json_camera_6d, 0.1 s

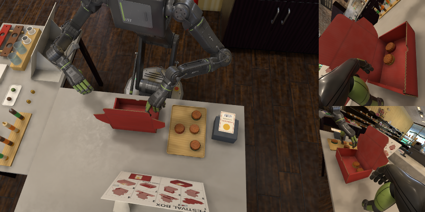R -376 -110 1241, 35 47 81, 52 63 -58, 57, tips 15 11 124, 21 83 125, 4 83 125, -12 83 121, -27 85 109. L -16 18 1229, 6 67 74, 83 -44 33, 76, tips 15 -1 125, 23 -91 125, 6 -92 126, -10 -40 64, -21 -39 59. Base. Camera 2011, -4 -43 -90
{"right": {"position": [-0.376, -0.110, 1.241], "rotation": [0.781, -0.625, 0.026, 0.519, 0.625, -0.583], "gripper": 0.057, "thumb": [0.015, 0.011, 0.124], "index": [0.021, 0.083, 0.125], "middle": [0.004, 0.083, 0.125], "ring": [-0.012, 0.083, 0.121], "little": [-0.027, 0.085, 0.109]}, "left": {"position": [-0.016, 0.018, 1.229], "rotation": [-0.549, -0.595, 0.587, 0.834, -0.443, 0.330], "gripper": 0.076, "thumb": [0.015, -0.001, 0.125], "index": [0.023, -0.091, 0.125], "middle": [0.006, -0.092, 0.126], "ring": [-0.010, -0.040, 0.064], "little": [-0.021, -0.039, 0.059]}, "base": [0.000, 0.000, 0.000]}

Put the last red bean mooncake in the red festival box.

{"right": {"position": [-0.376, -0.110, 1.241], "rotation": [0.780, -0.625, 0.025, 0.519, 0.625, -0.583], "gripper": 0.057, "thumb": [0.015, 0.011, 0.124], "index": [0.021, 0.083, 0.125], "middle": [0.004, 0.083, 0.125], "ring": [-0.012, 0.082, 0.122], "little": [-0.027, 0.085, 0.109]}, "left": {"position": [0.033, 0.030, 1.228], "rotation": [-0.557, -0.581, 0.593, 0.826, -0.463, 0.322], "gripper": 0.076, "thumb": [0.015, -0.001, 0.125], "index": [0.023, -0.092, 0.125], "middle": [0.006, -0.092, 0.125], "ring": [-0.010, -0.040, 0.065], "little": [-0.021, -0.039, 0.059]}, "base": [0.000, 0.000, 0.000]}
